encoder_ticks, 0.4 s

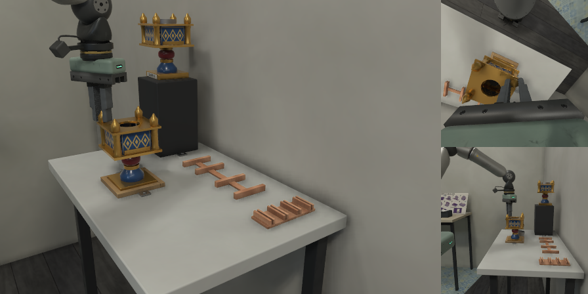R joints -55 24 -37 102 17 59 162, 481 215 155, 0 0 -100, -49 87 0, 16. Torso joints 499. Base. Camera 230 -583 357, 55 77 -32, 82 -57 1
1418,2324,1623,3214,2240,2718,3892,16,499,0,0,2048

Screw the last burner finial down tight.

1418,2324,1623,3214,2240,2718,3896,31,499,0,0,2048
